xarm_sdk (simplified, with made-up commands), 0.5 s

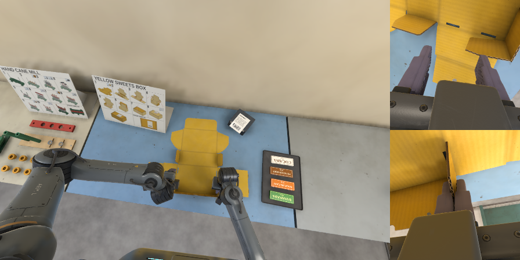R 228 -119 63, -28 3 -96, -8 -100 -1, 6. L 264 124 130, 32 0 -95, -95 0 -32, 63. Base. Camera 216 6 944, 36 4 -93, 10 -99 0
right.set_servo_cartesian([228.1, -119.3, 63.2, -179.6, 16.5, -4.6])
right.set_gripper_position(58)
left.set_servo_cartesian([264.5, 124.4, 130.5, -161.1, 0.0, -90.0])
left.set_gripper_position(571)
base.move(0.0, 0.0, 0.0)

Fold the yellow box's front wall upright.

right.set_servo_cartesian([231.9, -119.5, 54.0, -180.5, 21.7, -4.7])
right.set_gripper_position(0)
left.set_servo_cartesian([268.9, 128.6, 109.3, -161.1, -0.1, -89.0])
